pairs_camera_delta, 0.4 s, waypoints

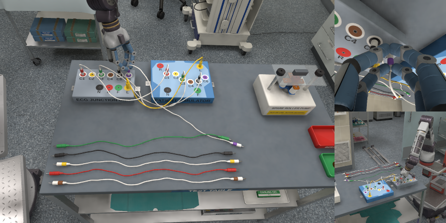R -166 -181 924, 19 75 64, 73 -54 42, 0, tips 18 -6 146, 18 5 147, -18 9 147, -18 -8 147. Base. Camera 767, 8 -54 -84

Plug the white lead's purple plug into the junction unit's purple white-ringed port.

position x=-1 y=+5 z=+7 rotation rx=+0.1 ry=-0.1 rz=+0.1 thumb thumb_x=+0 thumb_y=+9 thumb_z=-4 index index_x=+0 index_y=-14 index_z=-6 middle middle_x=+0 middle_y=-16 middle_z=-7 ring ring_x=+0 ring_y=+16 ring_z=-7
